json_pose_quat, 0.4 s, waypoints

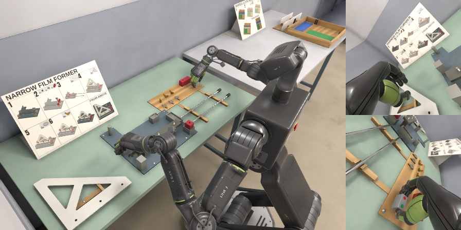R 571 -333 34, 17 -2 -98, 10 99 0, 35, tips 15 22 124, 24 72 125, 7 72 125, -10 41 62, -21 39 56. L 415 450 190, 33 18 -93, -94 -3 -34, 18, tips 15 -30 124, 21 -63 125, 4 -63 126, -12 -64 122, -28 -66 110. Base. Camera -91 891 980, 42 -62 -67, -80 -59 5
{"right": {"position": [0.571, -0.333, 0.034], "rotation": [0.087, 0.050, 0.995, -0.006], "gripper": 0.035, "thumb": [0.015, 0.022, 0.124], "index": [0.024, 0.072, 0.125], "middle": [0.007, 0.072, 0.125], "ring": [-0.010, 0.041, 0.062], "little": [-0.021, 0.039, 0.056]}, "left": {"position": [0.415, 0.450, 0.190], "rotation": [0.182, -0.716, 0.671, -0.062], "gripper": 0.018, "thumb": [0.015, -0.030, 0.124], "index": [0.021, -0.063, 0.125], "middle": [0.004, -0.063, 0.126], "ring": [-0.012, -0.064, 0.122], "little": [-0.028, -0.066, 0.110]}, "base": [0.000, 0.000, 0.000]}

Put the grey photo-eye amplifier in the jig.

{"right": {"position": [0.571, -0.331, 0.053], "rotation": [0.086, 0.051, 0.995, -0.002], "gripper": 0.020, "thumb": [0.016, 0.039, 0.120], "index": [0.023, 0.064, 0.124], "middle": [0.006, 0.064, 0.123], "ring": [-0.010, 0.041, 0.058], "little": [-0.021, 0.040, 0.053]}, "left": {"position": [0.415, 0.451, 0.190], "thumb": [0.015, -0.031, 0.124], "middle": [0.004, -0.063, 0.124], "ring": [-0.013, -0.064, 0.122], "little": [-0.027, -0.066, 0.110]}}
